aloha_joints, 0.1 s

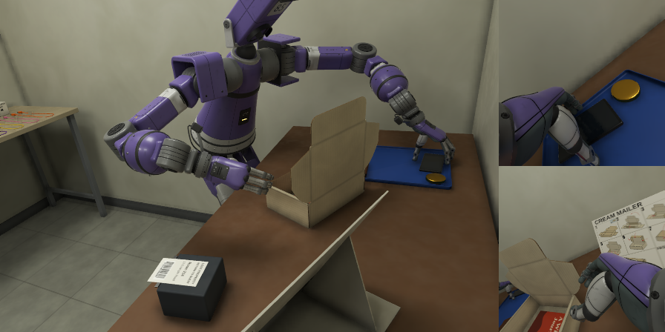R joints 30 70 3 101 120 -51 13, 489 -289 190, -3 84 -54, 100 3 0, 45, tips 15 17 124, 21 77 126, 4 77 125, -13 77 122. L joints 112 61 -107 89 47 -49 74, 597 371 24, 2 1 -100, -93 -37 -2, 86, tips 15 3 125, 21 -98 126, 4 -97 126, -12 -100 122. Torso joints 398. Base. Camera 1142 -776 611, -74 52 -43, 61 78 -11
[1.955, 1.057, -1.872, 1.555, 0.812, -0.847, 1.294, 0.89, 0.015, 0.003, 0.125, 0.021, -0.098, 0.126, 0.004, -0.097, 0.126, -0.012, -0.100, 0.122, 0.521, 1.221, 0.044, 1.766, 2.090, -0.892, 0.228, 0.47, 0.015, 0.017, 0.124, 0.021, 0.077, 0.126, 0.004, 0.077, 0.125, -0.013, 0.077, 0.122, 0.398, 0.000, 0.000, 0.000]

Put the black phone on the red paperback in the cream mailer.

[1.950, 1.061, -1.871, 1.568, 0.802, -0.851, 1.305, 0.91, 0.015, 0.005, 0.125, 0.021, -0.099, 0.125, 0.004, -0.099, 0.125, -0.012, -0.100, 0.122, 0.521, 1.221, 0.044, 1.766, 2.090, -0.892, 0.228, 0.47, 0.015, 0.017, 0.124, 0.021, 0.078, 0.125, 0.004, 0.077, 0.125, -0.013, 0.077, 0.122, 0.398, 0.000, 0.000, 0.000]
